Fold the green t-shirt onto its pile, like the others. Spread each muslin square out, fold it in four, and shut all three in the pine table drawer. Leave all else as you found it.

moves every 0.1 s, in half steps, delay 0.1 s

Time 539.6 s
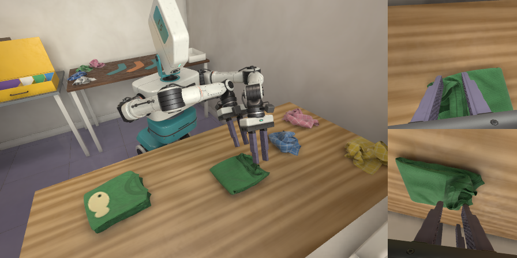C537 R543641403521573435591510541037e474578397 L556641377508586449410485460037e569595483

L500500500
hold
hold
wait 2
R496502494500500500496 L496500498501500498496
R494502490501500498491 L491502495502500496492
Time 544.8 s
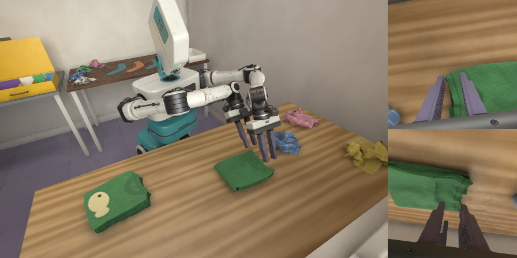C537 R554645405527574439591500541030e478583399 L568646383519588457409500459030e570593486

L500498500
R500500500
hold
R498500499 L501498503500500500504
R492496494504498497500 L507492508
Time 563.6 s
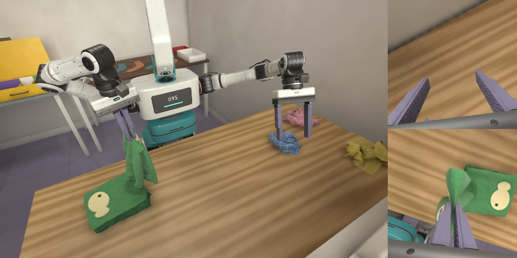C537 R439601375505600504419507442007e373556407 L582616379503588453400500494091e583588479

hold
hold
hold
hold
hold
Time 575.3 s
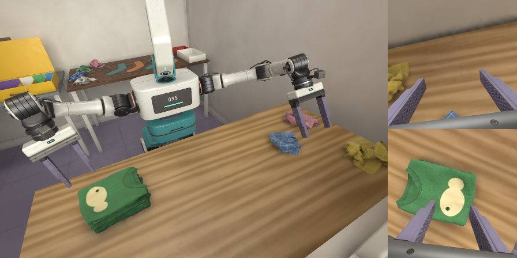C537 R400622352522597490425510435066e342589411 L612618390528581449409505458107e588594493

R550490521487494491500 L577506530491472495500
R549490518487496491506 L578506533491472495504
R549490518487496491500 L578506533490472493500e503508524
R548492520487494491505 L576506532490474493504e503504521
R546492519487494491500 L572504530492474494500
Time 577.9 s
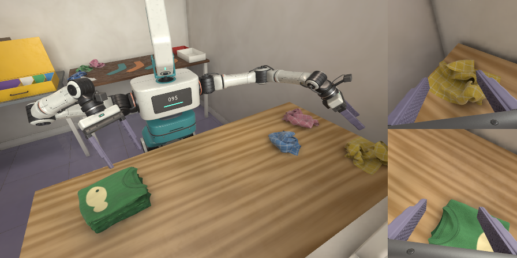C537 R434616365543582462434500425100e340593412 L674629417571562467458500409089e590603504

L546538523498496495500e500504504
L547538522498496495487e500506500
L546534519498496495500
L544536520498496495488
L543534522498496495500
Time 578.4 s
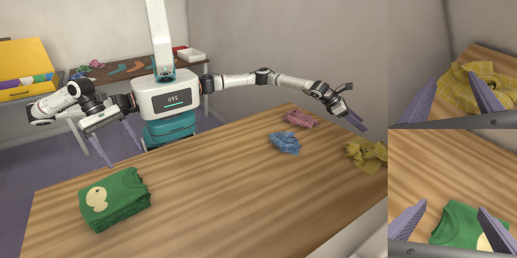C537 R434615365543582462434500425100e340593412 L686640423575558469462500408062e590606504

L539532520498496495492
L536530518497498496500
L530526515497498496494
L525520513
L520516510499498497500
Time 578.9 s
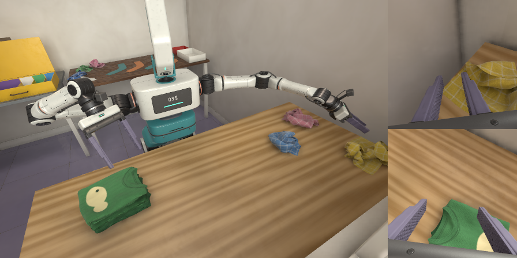C537 R434616365543582462434500425100e340593412 L697648428579554470464500407036e590609501

L512508506
hold
hold
L501504498
L503508499
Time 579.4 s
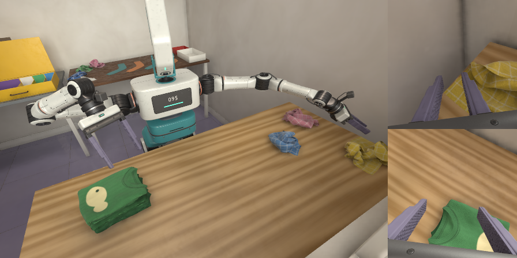C537 R434616365543582462434500425100e340593412 L700650429579553470465500406036e590610500

L504514497
L506518496
L509524496
L511528496
L509528496
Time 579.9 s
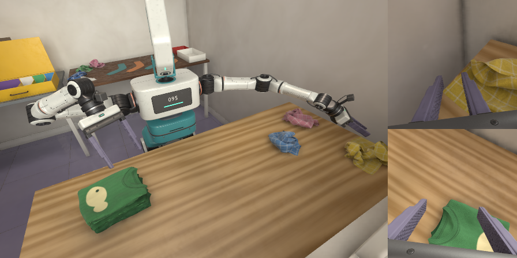C537 R434616365543582462434500425100e340593412 L701655428579553470465500406036e590612497

L509528496
L509524496
L506522496
L505516498
L504510500
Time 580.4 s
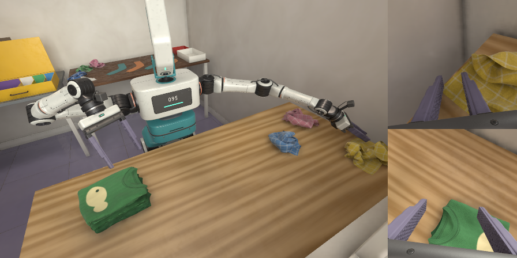C537 R434616365543582462434500425100e340593412 L703662427579553470465500406036e589616491

L501504498
hold
hold
hold
L500502500500500500495
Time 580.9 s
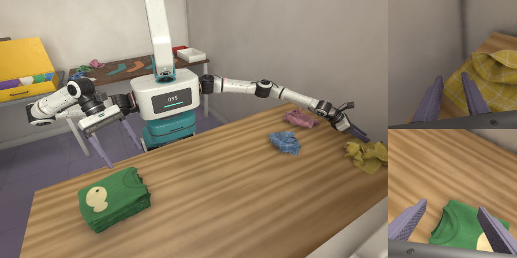C537 R434616365543582462434500425100e340593412 L704663427580553470465500406036e589616489

hold
hold
hold
hold
hold
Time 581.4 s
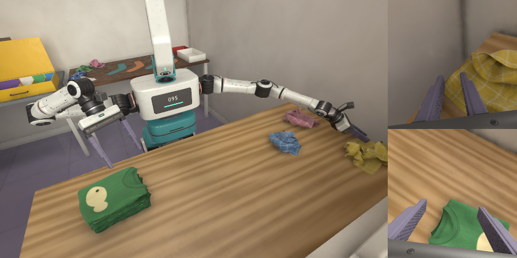C537 R434616365543582462434500425100e340593412 L704663427580553470465500406031e589616490

L500502500500500500495
hold
hold
hold
L500502500501500503496
hold
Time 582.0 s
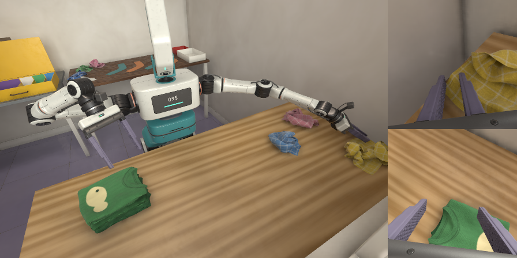C537 R434616365543582462434500425100e340593412 L704663427580552470465500406027e589616490

L500502500500500500500
hold
hold
hold
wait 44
L500502500500500500495
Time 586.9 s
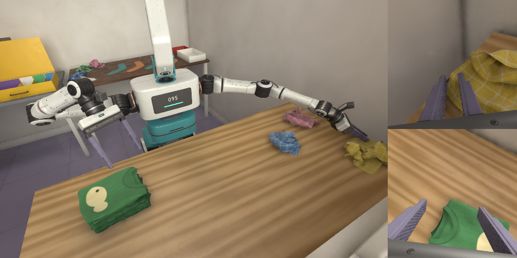C537 R434616365543582462434500425100e340593412 L704663427580553471465500406023e589616489

hold
hold
hold
L500502500499500502496
hold
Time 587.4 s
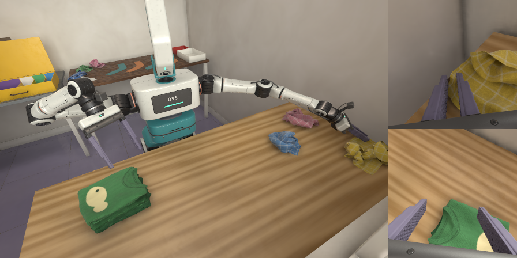C537 R434616365543582462434500425100e340593412 L704663427580553470465500406014e589616490

L501502498500500500497
hold
L500502500502500501495
L500502500502500501495
hold
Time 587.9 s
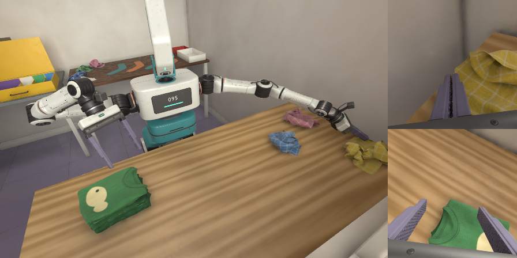C537 R434616365543582462434500425100e340593412 L704663427580553471465500406003e589616489

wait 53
R504502500 L497494496
R508502502499498497500 L493484492
R512502504 L492474489500502500495
R513502502498498495500 L488472487
R513502500498496495500 L488472487
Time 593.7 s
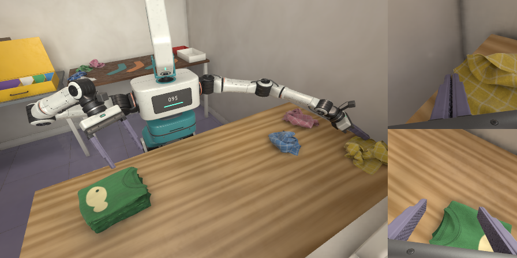C537 R435616366544581462435500424100e340593412 L703660426579553470465500406002e589615490

R513502502498496495497 L487468487
R514504503497496496500 L487466487498502499500
R517504502497496496500 L486466484
R517504502498496495500 L484464483500502500500
R517504502498496495500 L482462482
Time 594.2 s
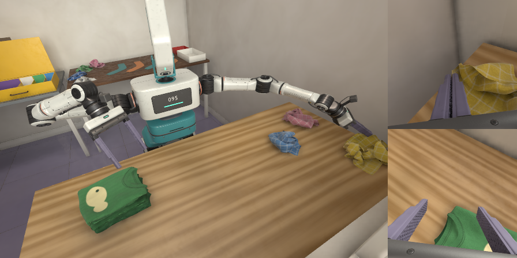C537 R439617366549579462438502422097e340594412 L699651422579553469464500407002e590611493

R518504505496496494500 L481460484500502500500
R521504504496496494500 L479460485e500478509
R521504504499496493497 L476458486500502500500
R521504504497494492500 L473456482
R522504505496494494500 L471454481500502500500
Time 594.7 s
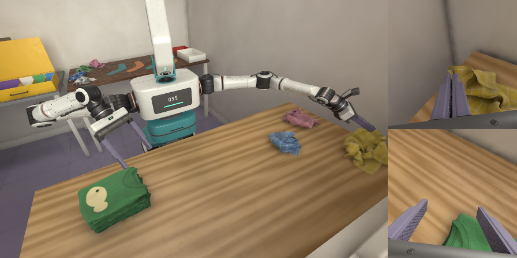C537 R444618367555575463441503420097e340595412 L693640417579553468462500407002e590606495

R523504503496494494500 L471450481
R525504504497494492500 L471450483
R525504504497494492500 L467450481498502499500
R524504505497494492500 L465446480
R524506505496494491496 L465446480
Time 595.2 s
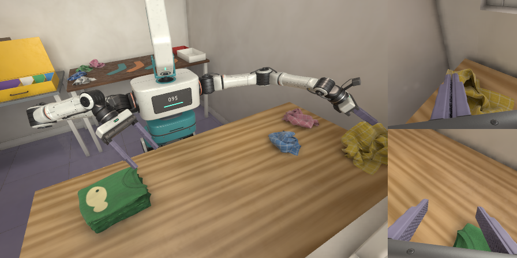C537 R451619368562570464446505416094e340596411 L685627412579552467461500408002e590602496

R525506504496494491500 L461446476501502498500
R526506502497494492500 L460446477
R529504504497494492500e501492498 L459446479
R529504506496494491500 L457448478498502499500
R527504505496494491500 L454448477
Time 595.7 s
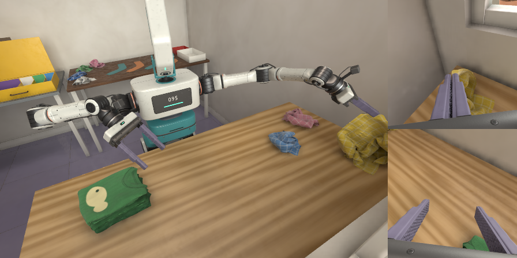C537 R458621369569564466451506413090e341596410 L674612407579551466460500408002e589597495

R527506505498494490497 L452452476
R529506506496492489500 L452454476501502498500
R529506506496492491500 L451456477
R529504506496494491500 L446456477e491474487
R529506506496494491495 L442456477498500499500e490474488
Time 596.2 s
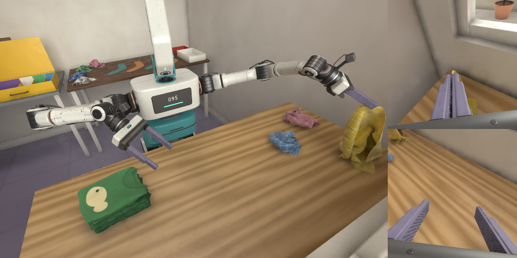C537 R465622370576557468457507410090e342596408 L663600401579550464459500409002e587592491

R528506507496492489500 L439456478498502499500
R529504506496492489500 L438458480
R529504506496494491500 L437458479
R529506506496494491497 L434460480501500498500
R527504505496494491500 L433464482
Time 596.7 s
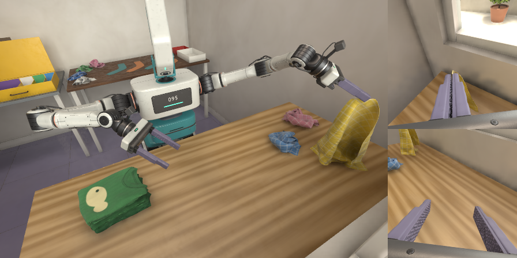C537 R474623372583548471464507407084e344596406 L645587395579549463458500409002e585586487

R527504505497494492500 L431464481498502499500
R527506505498492490500 L433468482
R529506506496492489500 L432472484500502500500
R527504505496494491500 L432474484501502498500
R527504505496494491497 L434478484e480474481
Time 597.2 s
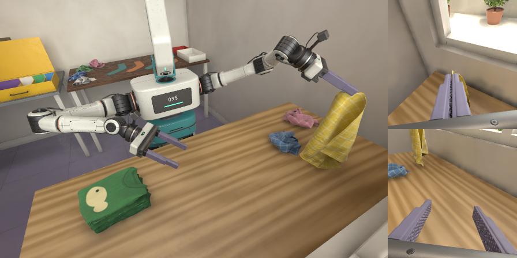C537 R482625373588540475471507405081e348596402 L626577390579548462457499410002e581580482

R527504505496494491500e514500485 L437482484
R524504505497494492496 L434486484500502500500
R524504505497494492500 L436490485
R524504505496494491500 L439492487
R524504505496494491500 L438492489
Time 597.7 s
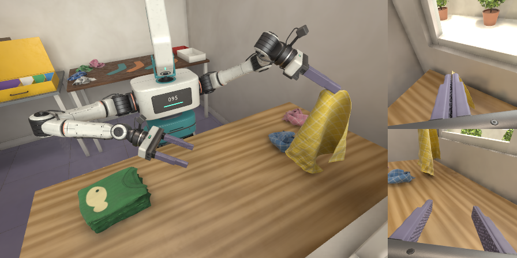C537 R489626375592532479477505403077e352597397 L608573386579547461456500410002e576575476

R524504505497494492497 L437492491500502500500
R522504505497494492500 L441494493
R520502505497496492500 L447496493
R510502503 L467498494
hold
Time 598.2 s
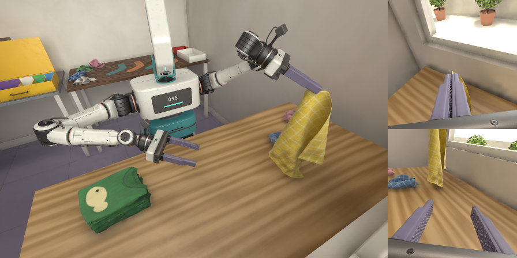C537 R495627376596524484482504402074e356604393 L592571383579547460455500411002e571571470

R500500500500498500500
L500500500
R501500498500500500500
hold
hold
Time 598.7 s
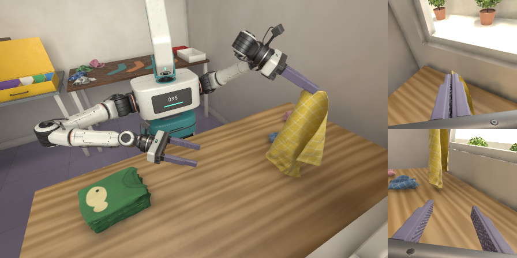C537 R496627376596524484483504402074e356604393 L590571383579547460455500411002e570571470

hold
hold
hold
R508502502499498497500 L478498500
R516504504498496495500 L454496497500502500500e480478495
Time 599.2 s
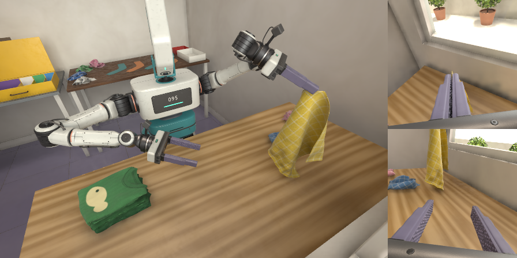C537 R496627376596524484483504402074e356604393 L590571383579547460455500411002e570570470

R518504505496496494500 L444494496e472468497
R520502505496496494497 L445496497e472468497
R519504503498496495500 L450498497e472468497
R517504502498496495500 L452498498500502500500e470468501
R516504504498496495500 L453498499e470470503
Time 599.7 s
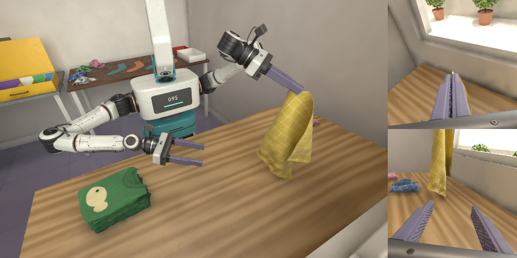C537 R501628377597519487487503401074e360610390 L577570382579547459454500411002e563563469

R514502503498496495500 L455498500e470472501
R513502505498496495500e509528496 L460498500e470472501
R513502505498496495500e509530496 L462498499e470474503
R513504502497498496500 L465498498e469474504
R511502501497498496500 L467500499e470476505
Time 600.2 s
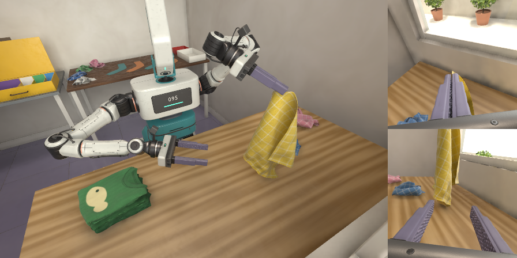C537 R505629378599514491491501400071e363617388 L565569382578547459453500412002e555555469

R510500503497498496500 L469500500500502500500e477484502
R508500502499498497500 L473500500
R504502500 L484500501
hold
hold
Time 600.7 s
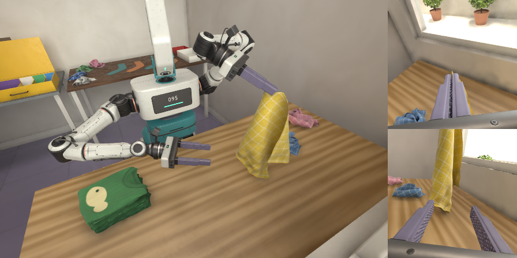C537 R507629379599511492492500400071e365620387 L558569382578547458453500412002e550552469

hold
hold
hold
hold
hold
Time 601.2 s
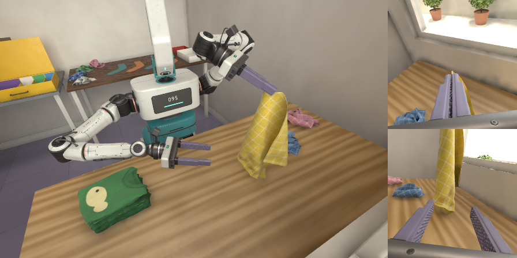C537 R507629379599511492492500400071e365620387 L558569382578547458453500412002e550552469

hold
hold
hold
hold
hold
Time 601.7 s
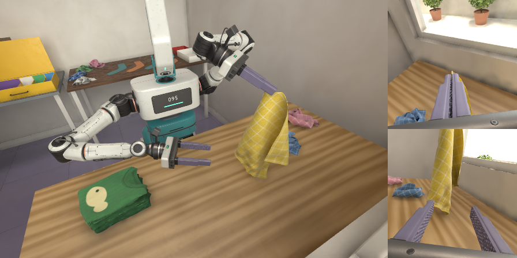C537 R507629379599511492492500400071e365620387 L558569382578547458453500412002e550552469

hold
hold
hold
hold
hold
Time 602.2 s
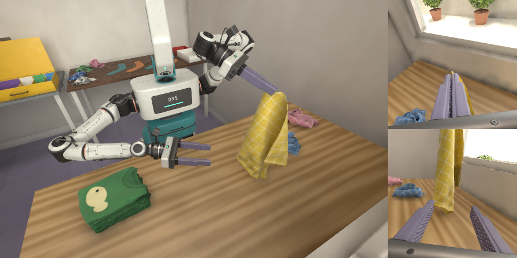C537 R507629379599511492492500400071e365620387 L558569382578547458453500412002e550552469

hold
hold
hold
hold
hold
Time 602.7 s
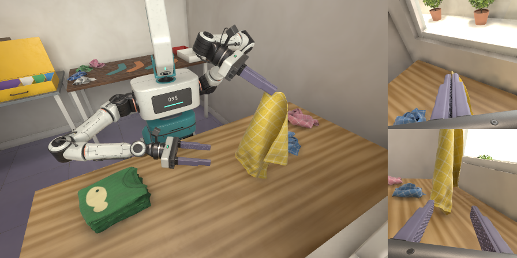C537 R507629379599511492492500400071e365620387 L558569382578547458453500412002e550552469

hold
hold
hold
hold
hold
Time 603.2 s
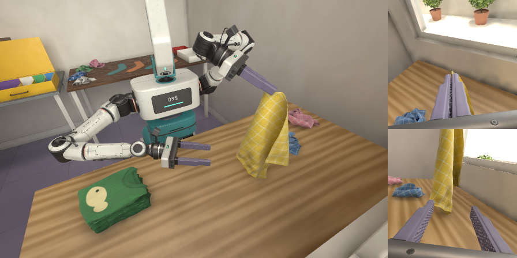C537 R507629379599511492492500400071e365620387 L558569382578547458453500412002e550552469

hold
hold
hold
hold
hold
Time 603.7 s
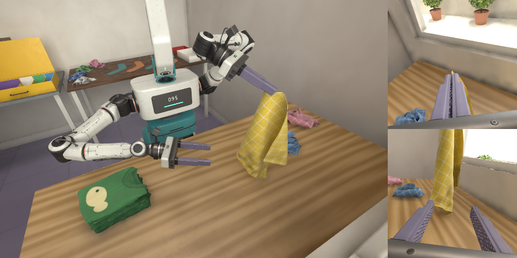C537 R507629379599511492492500400071e365620387 L558569382578547458453500412002e550552469

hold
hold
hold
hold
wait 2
L501500498500506500500
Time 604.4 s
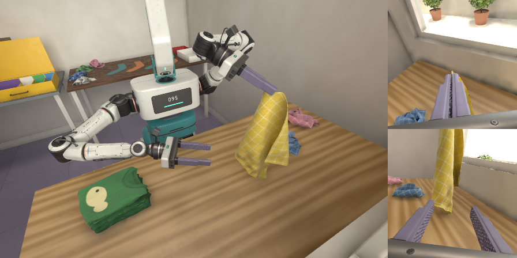C537 R507629379599511492492500400071e365620387 L558569382578547458453500412002e550552469

L501500498500514500500
R502500501 L501498498499518502500
L499498497497520501500
R500500500 L499498497498522499500
L499498497498524499500
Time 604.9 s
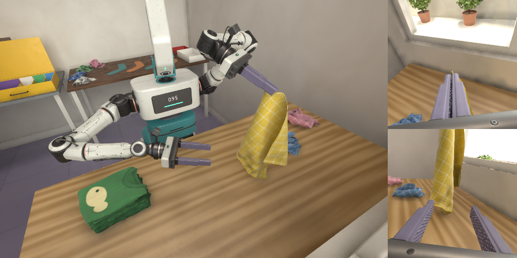C537 R507629379599511492492500400071e365620387 L558569382572547449442499418002e555553474

L499498497499526502500
L500500496499528502500
L499500497498528499500
L499498497498530499500
L499500497497532501500
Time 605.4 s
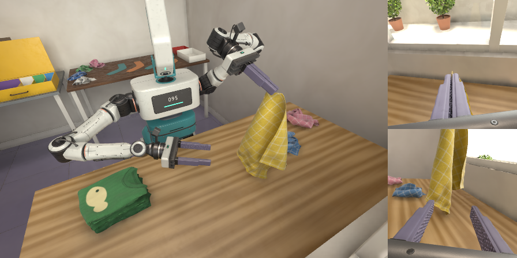C537 R507629379599511492492500400071e365620387 L557569381557545432424498435002e566558482

L499500497497532501500
L496500498498534499500
L496498500498536499500e534534540
L496498498497536501500
L496498500497536501500
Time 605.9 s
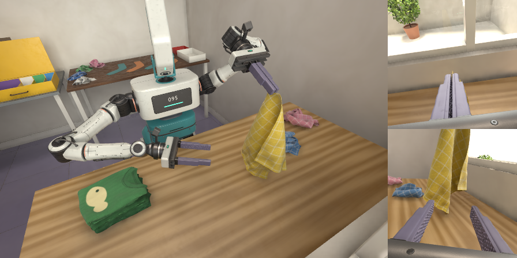C537 R507629379599511492492500400071e365620387 L557568380534544417408498462002e576567492

L497498501497536501500
L497498501497536501500
L496498503497538501500
L496498503498538499500
L496500503498536499500
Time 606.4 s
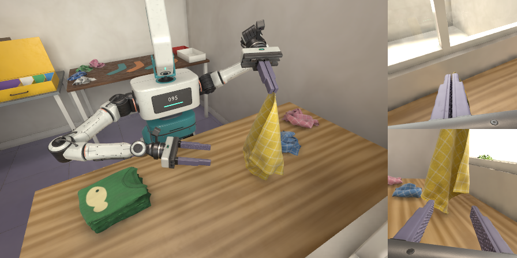C537 R507629379599511492492500400071e365620387 L556568381503542409400497495002e583578499

L496500504498536499500
L496498504498536499500
L496498504497536501500
L496498504497534501500
L497498505498532499500
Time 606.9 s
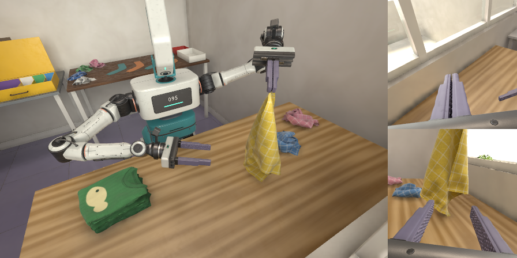C537 R507629379599511492492500400071e365620387 L555567382472540413404497529002e586586499

L497498505498532499500
L496500507498532499500
L496500507496530498500e497502479
L497498505496528500500
L497498505497526501500
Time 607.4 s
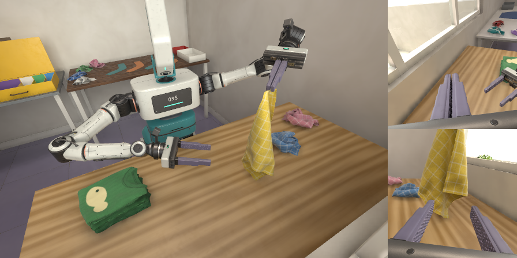C537 R507629379599511492492500400071e365620387 L554567383448539424417499556002e586588494

L497500505500524500500
L499500506500522500500
L499498506498520499500
L500500504498518499500
L498500504498516499500
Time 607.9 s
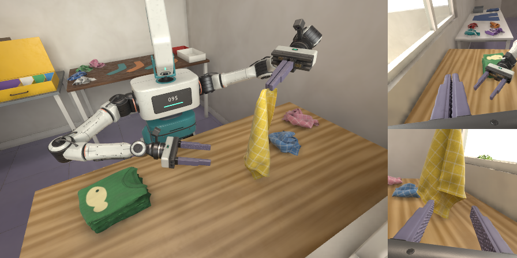C537 R507629379599511492492500400071e365620387 L554567385432537437432500573002e585588485

hold
L499500502500502500500
hold
hold
hold
